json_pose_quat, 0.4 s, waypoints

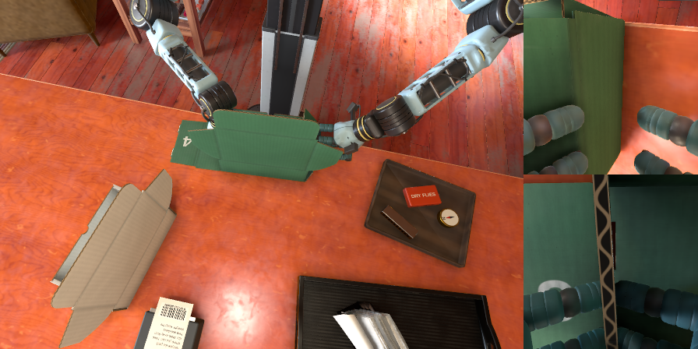R 455 -99 3, 1 0 -100, -8 100 0, 0, tips 19 -6 107, 19 8 108, -19 7 107, -19 -7 107. L 430 167 61, 5 -56 -83, -7 83 -56, 32, tips 19 24 109, 19 -24 109, -19 -24 109, -19 25 110. Base. Camera 826 76 744, -38 -7 -92, -22 98 2
{"right": {"position": [0.455, -0.099, 0.003], "rotation": [0.005, -0.040, 0.999, 0.001], "gripper": 0.000, "thumb": [0.019, -0.006, 0.107], "index": [0.019, 0.008, 0.108], "middle": [-0.019, 0.007, 0.107], "ring": [-0.019, -0.007, 0.107]}, "left": {"position": [0.430, 0.167, 0.061], "rotation": [0.012, -0.039, 0.956, -0.291], "gripper": 0.032, "thumb": [0.019, 0.024, 0.109], "index": [0.019, -0.024, 0.109], "middle": [-0.019, -0.024, 0.109], "ring": [-0.019, 0.025, 0.110]}, "base": [0.000, 0.000, 0.000]}

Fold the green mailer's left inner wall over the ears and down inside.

{"right": {"position": [0.457, -0.100, -0.013], "rotation": [0.000, -0.044, 0.999, 0.000], "thumb": [0.019, -0.002, 0.105], "index": [0.019, 0.001, 0.103], "middle": [-0.019, 0.003, 0.106], "ring": [-0.019, -0.003, 0.105]}, "left": {"position": [0.434, 0.124, 0.055], "rotation": [0.009, -0.042, 0.981, -0.190], "gripper": 0.033, "thumb": [0.019, 0.023, 0.109], "index": [0.019, -0.025, 0.110], "middle": [-0.019, -0.025, 0.110], "ring": [-0.019, 0.024, 0.109]}}
